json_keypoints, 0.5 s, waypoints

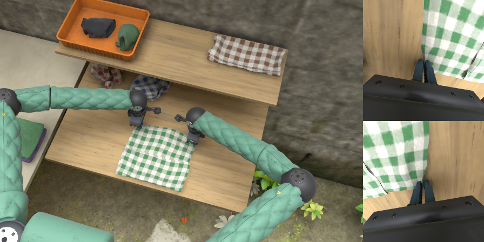R 755 -161 14, -3 1 -100, 100 0 -3, 8. L 762 96 13, -4 0 -100, -100 0 4, 6. Base. Camera -19 -317 1705, 45 12 -89, 28 -96 1
{"right": {"points": [757.6, -161.5, 133.5, 740.4, -161.0, 13.9, 768.6, -160.8, 13.2]}, "left": {"points": [766.3, 96.0, 133.2, 749.0, 96.3, 13.7, 775.1, 96.5, 12.8]}, "base": [0.0, 0.0, 0.000]}

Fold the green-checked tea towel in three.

{"right": {"points": [751.5, -161.1, 131.9, 732.8, -160.9, 12.6, 760.9, -160.8, 11.5]}, "left": {"points": [760.0, 97.1, 131.2, 744.0, 97.0, 11.8, 765.1, 97.1, 10.9]}}
